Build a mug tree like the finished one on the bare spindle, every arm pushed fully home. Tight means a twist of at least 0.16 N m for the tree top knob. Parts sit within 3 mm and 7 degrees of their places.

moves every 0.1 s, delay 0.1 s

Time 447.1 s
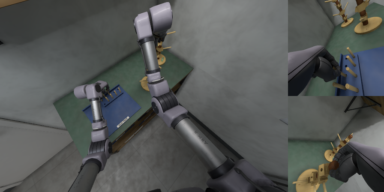C563 R514595372500600501512499599024t516526624i522566625m505565625r488543556l472541550e522598285 L429664339502600507470507405000t515461623i521452624m505444625r489460563l473462557e445639241

L511468506506504492500i500504498r500500497l500500498
Rt503531489m500487495 L517467508508506489500
L523468508509508487500i499506497r500499497l500499498
L527474508510509486500
L530480509511509486500
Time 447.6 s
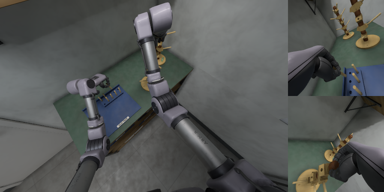C563 R514595372500600501512499599024t517526624i522565625m505565624r488543556l472541550e522598285 L435649343514598515465519408000t515461623i521452624m505444625r489460559l473462555e443637244

L531484509510508486500r500499498l500499498
L532486509510508485500
L531486510510508485500
L530486512510508485500
Rt502530489 L530485513510508485500
